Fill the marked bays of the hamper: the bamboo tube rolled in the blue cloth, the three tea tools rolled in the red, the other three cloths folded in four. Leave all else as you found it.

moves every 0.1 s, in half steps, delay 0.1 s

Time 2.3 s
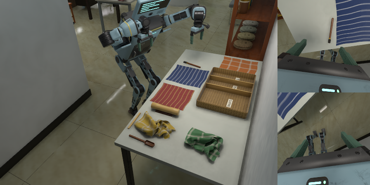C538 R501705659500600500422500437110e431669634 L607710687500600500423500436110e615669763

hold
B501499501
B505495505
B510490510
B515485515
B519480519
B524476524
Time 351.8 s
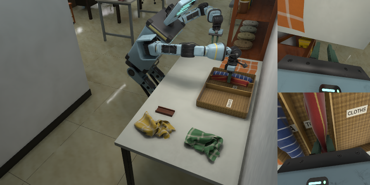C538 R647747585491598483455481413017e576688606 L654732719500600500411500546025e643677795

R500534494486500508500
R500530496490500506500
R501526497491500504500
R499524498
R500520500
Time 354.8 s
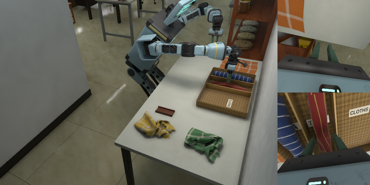C538 R648741588494599489458488410061e574684604 L654732719500600500411500546025e643677795

R490452513515488494500
R495470508509492496500
R499490503
hold
hold
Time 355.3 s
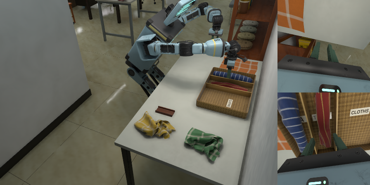C538 R646734590498600495464495407061e571681602 L654732719500600500411500546025e643677795

R499496513500486500497 L505502496
R498492529500472500500 L512502491
R499488535500468500497e493484498 L515504488
R499490537501468502495e497486503 L515504488
R498492539503468501500e499486503 L515506488
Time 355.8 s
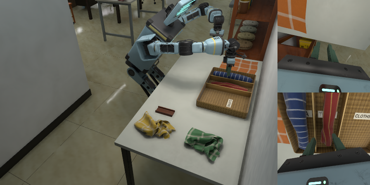C538 R646732597498600495485495401053e570679601 L657733717500600500411500546025e644677793

R500492545503466501500e497490503 L516506487
R501492547500466500500 L518508485
R503494552500468500495 L519508484
R504494554503468501500 L521510483
R504496561503466501500 L521512483
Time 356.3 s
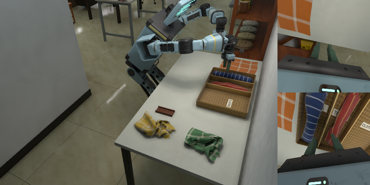C538 R647730610499600497515497401048e570677603 L662735713500600500411500546025e645678788

R506500564500466500500 L523512482
R506502566500468500495 L524512480
R509504567503468501500e518498523 L524516480
R510508569503468501500e518500525 L525518482
R510512569502468499500e521500526 L523520482
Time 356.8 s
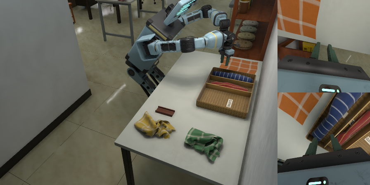C538 R649731628500600498545498411043e574677608 L668739707500600500411500546025e647680782

R510518569500466500495 L521522483
R510522565500466500500 L521522483
R511526560503468501500 L522522485
R511530556503468501500 L520522486
R511534550500468500496 L517522489
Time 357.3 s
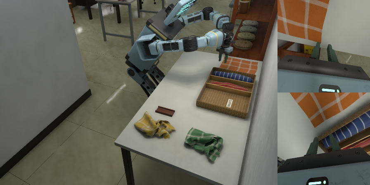C538 R651737645500600499570499428038e580680615 L674745703500600500411500546025e649683776

R510536543500466500500 L513524490
R507538536502468499497e513518516 L513522490
R507540529502468499500e513516516 L512520493
R506540521500472500500 L510520494
R504538516500482500500 L509518495
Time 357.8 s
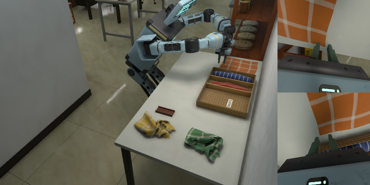C538 R653747654500600500588500452031e584686620 L677750701500600500411500546025e650687773

R502538512500494500495 L509518495
R503536507 L507516495
R502532506 L506514498e501498491
R501520504 L504510499e499498498
hold
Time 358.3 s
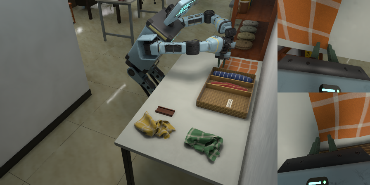C538 R654756656500600500589500454026e586690621 L679754700500600500411500546025e650688771

hold
hold
hold
hold
R504516499 L502514499
R506530498 L504528499
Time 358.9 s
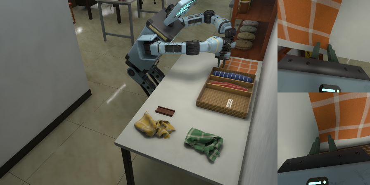C538 R654756656500600500589500454026e586691622 L679755700500600500411500546025e651688771

R504530499 L504528499
R502516499 L502518499
R500506500
hold
L500502500
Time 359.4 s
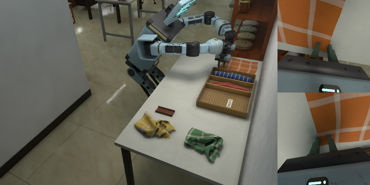C538 R655761656500600500589500454026e586694622 L680760700500600500411500546025e651691770

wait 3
L500504500
hold
L500506500
hold
hold
R500504500500500500495 L500506500500500500497
hold
hold
L502504499
R502504499500500500497 L502504499500500500495
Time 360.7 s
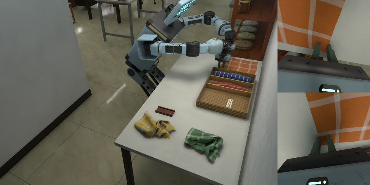C538 R655761656500600500589500454021e586694622 L679760700500600500411500546022e651691770

hold
hold
hold
R501504497500500500495 L502504499500500500496
hold
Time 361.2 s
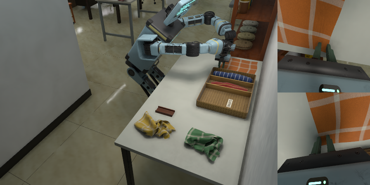C538 R655761656500600500589500454013e586694622 L680760700500600500411500546014e651691770

hold
hold
R502504499500500500497 L502504499500500500496
R502504499500500500497
hold
hold
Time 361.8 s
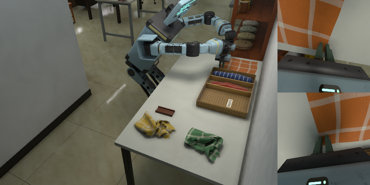C538 R655761656500600500589500454010e586694622 L680760700500600500411500546010e651691770

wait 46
R502504499500500500497 L502504499500500500497
hold
L502504499500500500505
hold
R499504498500500500495 L502504499500500500495
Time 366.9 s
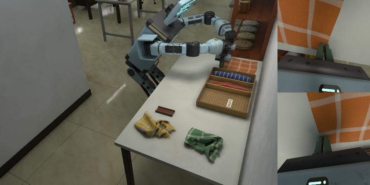C538 R655761656500600500589500454005e586694622 L680760700500600500411500546007e651691770

R501504497
hold
hold
hold
hold
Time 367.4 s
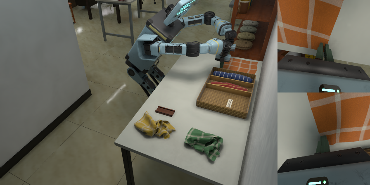C538 R655761656501600500589500454000e586694622 L680760700500600500411500546000e651691770

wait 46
R502504499501500502512 L502504499500500500512
hold
L502504499
hold
R500504500500500500512 L502504499500500500512
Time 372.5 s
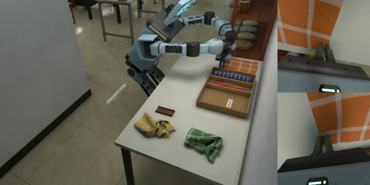C538 R656761655500600500589500454011e587694623 L680760699500600500411500546012e651691770

hold
R502502499
hold
R500502500500500500512 L500504500500500500512
R500502500 L502504499
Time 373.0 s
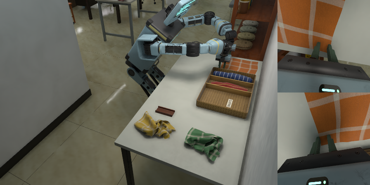C538 R656761655500600500589500454030e587694623 L681760699500600500411500546030e651691770

hold
hold
hold
R502504499501500502500 L500506500501500502500
R502506499
L502506499501500502500
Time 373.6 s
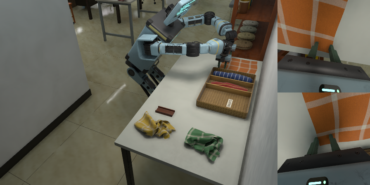C538 R656761655499600500589501454035e587694623 L681760699499600500411499546036e651691769

hold
hold
hold
R500506500501500502495 L500506500500500500495
hold
hold
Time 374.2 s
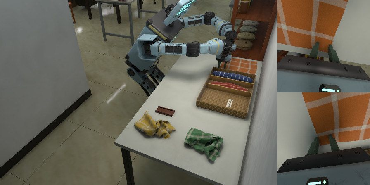C538 R656761655499600500589501454030e587695623 L681760699500600500411499546031e651691769

hold
R500506500500500500495 L500506500501500502495
hold
hold
hold
R500506500501500502495 L500506500500500500495
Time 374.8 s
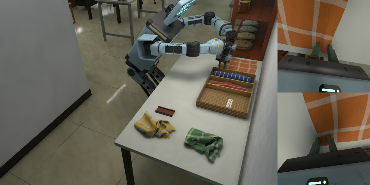C538 R656761655499600500589501454026e587694623 L681760699499600500411499546026e651691769

hold
hold
hold
R500506500500500500496 L501506502501500502496
hold
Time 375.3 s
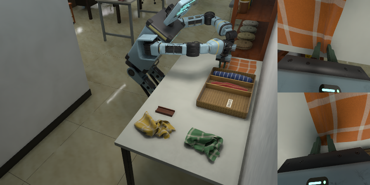C538 R656761655499600500589501454018e587695623 L681760699499600500411499546017e651691769

hold
hold
R500506500500500500494 L500506500500500500495
hold
hold
L501506502
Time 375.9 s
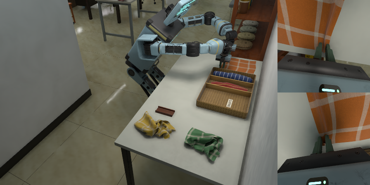C538 R656761655499600500589501454012e587694623 L681760699499600500412499547012e651691769

hold
hold
R500504500501502502494 L501504502501500502494
R500502500501502502494 L501502502501500502494
R500502500500500500495 L500502500500500500494
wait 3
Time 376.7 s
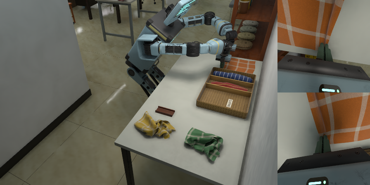C538 R656761655499600500589501454002e587694623 L681760699499600500412499547002e651691769

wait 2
R496490501499500498500 L497490503499498498500
R493478503498500494500 L493478505498498494500
R491468504497500493500e490468485 L491468505495500493500e495474521
R489466504495500493500 L489466504495502493500e495472519
R485466506495500493500 L486466508497500493500e494478524
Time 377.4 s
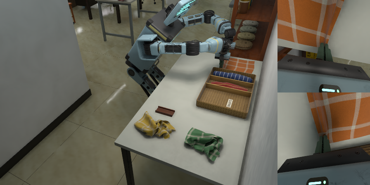C538 R654755656504600498589496454002e585689620 L679754700503600498411504546002e650687773

R484468508495500493500 L484466508497500493500
R482464509497500493500 L482462509497500493500
R478460511498500494500 L480460510497500493500
R476456511498500494500 L478458511495500493500
R476456511495500493500 L477456513495500493500
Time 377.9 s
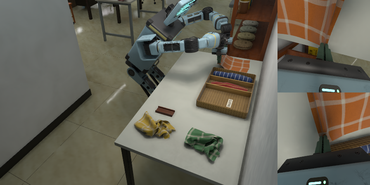C538 R649744659510599495588489455002e581681616 L674744703511599494412512546002e648682780

R475454512495500493500 L473452515497500493500
R472452515496500495500e483458494 L472450515498500494500e486472525
R470450516496500495500 L472448515498500494500e485470527
R470448516495500493500 L470448516497500493500
R471446513497500493500 L470448516497500493500
